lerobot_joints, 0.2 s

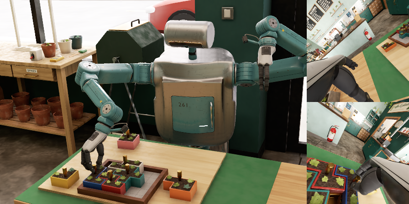R joints 123 44 -123 96 57 -67 105, 648 -315 83, 16 3 -99, 76 -64 10, 6, tips 15 34 124, 23 57 126, 6 54 125. L joints 137 71 -67 125 101 -107 56, 383 299 344, 1 0 -100, -100 -1 -1, 96, tips 15 12 123, 21 -106 124, 4 -106 125. Torso joints 210. Base. Camera 1916 227 861, -91 -21 -36, -21 98 -6
{"right_j1.pos": 122.6, "right_j2.pos": 44.2, "right_j3.pos": -123.1, "right_j4.pos": 95.7, "right_j5.pos": 56.7, "right_j6.pos": -66.7, "right_j7.pos": 104.7, "right_grip.pos": 7, "right_thumb_x.pos": 14.7, "right_thumb_y.pos": 34.3, "right_thumb_z.pos": 123.7, "right_index_x.pos": 23.2, "right_index_y.pos": 56.8, "right_index_z.pos": 125.8, "right_middle_x.pos": 6.1, "right_middle_y.pos": 54.5, "right_middle_z.pos": 124.6, "left_j1.pos": 136.9, "left_j2.pos": 70.9, "left_j3.pos": -66.8, "left_j4.pos": 125.2, "left_j5.pos": 101.1, "left_j6.pos": -107.2, "left_j7.pos": 56.3, "left_grip.pos": 100, "left_thumb_x.pos": 15.2, "left_thumb_y.pos": 12.0, "left_thumb_z.pos": 123.1, "left_index_x.pos": 21.2, "left_index_y.pos": -105.7, "left_index_z.pos": 124.2, "left_middle_x.pos": 4.1, "left_middle_y.pos": -106.2, "left_middle_z.pos": 125.3, "t1.pos": 210.1, "forward.pos": 0.0, "left.pos": 0.0, "turn_left.pos": 0.0}

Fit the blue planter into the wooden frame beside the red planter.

{"right_j1.pos": 122.6, "right_j2.pos": 44.3, "right_j3.pos": -123.1, "right_j4.pos": 95.7, "right_j5.pos": 56.7, "right_j6.pos": -66.7, "right_j7.pos": 104.7, "right_grip.pos": 9, "right_thumb_x.pos": 14.7, "right_thumb_y.pos": 32.7, "right_thumb_z.pos": 123.8, "right_index_x.pos": 23.0, "right_index_y.pos": 58.6, "right_index_z.pos": 125.8, "right_middle_x.pos": 6.1, "right_middle_y.pos": 56.2, "right_middle_z.pos": 124.7, "left_j1.pos": 136.9, "left_j2.pos": 70.9, "left_j3.pos": -66.8, "left_j4.pos": 125.2, "left_j5.pos": 101.1, "left_j6.pos": -107.2, "left_j7.pos": 56.3, "left_grip.pos": 100, "left_thumb_x.pos": 15.2, "left_thumb_y.pos": 12.0, "left_thumb_z.pos": 123.1, "left_index_x.pos": 21.2, "left_index_y.pos": -105.7, "left_index_z.pos": 124.2, "left_middle_x.pos": 4.1, "left_middle_y.pos": -106.2, "left_middle_z.pos": 125.3, "t1.pos": 210.1, "forward.pos": 0.0, "left.pos": 0.1, "turn_left.pos": 0.0}
